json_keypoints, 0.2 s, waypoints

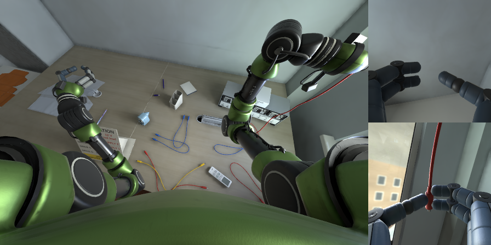R 375 -463 1412, 13 -95 -28, 92 23 -31, 4, tips 0 -11 127, 12 11 130, -12 10 130. L 542 432 1280, 99 -10 13, 8 99 11, 25, tips 0 21 129, 12 -21 131, -12 -20 131. Base. Head 0 62. Camera 98 1 1626, 47 0 -88, 0 -100 0
{"right": {"points": [359.2, -349.3, 1446.5, 364.4, -465.9, 1416.1, 386.3, -460.5, 1408.6], "thumb": [0.0, -10.7, 127.1], "index": [11.5, 10.6, 130.4], "middle": [-11.5, 9.5, 130.2]}, "left": {"points": [423.6, 443.8, 1265.0, 543.9, 454.2, 1282.8, 540.1, 409.9, 1277.7], "thumb": [0.0, 21.4, 129.2], "index": [11.5, -20.7, 131.0], "middle": [-11.5, -20.3, 131.1]}, "base": [0.0, 0.0, 0.000], "head": [-0.001, 1.081]}

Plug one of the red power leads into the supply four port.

{"right": {"points": [350.8, -343.5, 1445.2, 360.4, -459.7, 1415.1, 378.9, -455.0, 1409.3], "thumb": [0.0, -2.1, 122.4], "index": [11.5, 2.0, 125.9], "middle": [-11.5, 1.5, 125.7]}, "left": {"points": [423.1, 443.5, 1264.8, 543.4, 453.5, 1282.5, 539.7, 409.7, 1277.5], "thumb": [0.0, 21.3, 129.2], "index": [11.5, -20.9, 131.1], "middle": [-11.5, -20.0, 130.3]}, "base": [0.1, 0.1, 0.000], "head": [-0.002, 1.081]}
